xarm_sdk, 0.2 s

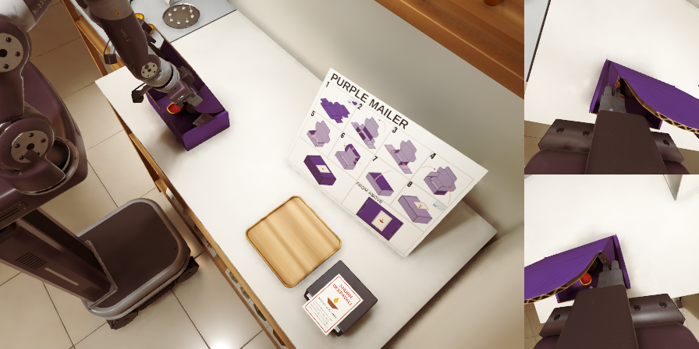R 432 -106 172, 45 3 -89, -13 -99 -10, 2. L 438 94 174, 45 -6 -89, 13 -98 12, 3. Base. Camera 167 -734 917, 30 39 -87, 78 -62 -1
right.set_servo_cartesian([432.1, -105.8, 171.5, -173.7, -26.3, -10.4])
right.set_gripper_position(22)
left.set_servo_cartesian([438.5, 94.5, 173.8, 172.1, -25.6, 10.7])
left.set_gripper_position(25)
base.move(0.0, 0.0, 0.0)

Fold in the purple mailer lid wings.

right.set_servo_cartesian([420.9, -107.0, 158.4, -173.8, -35.9, -11.8])
right.set_gripper_position(0)
left.set_servo_cartesian([431.0, 92.8, 167.8, 172.0, -29.6, 12.2])
left.set_gripper_position(0)
base.move(0.1, 0.0, 0.0)
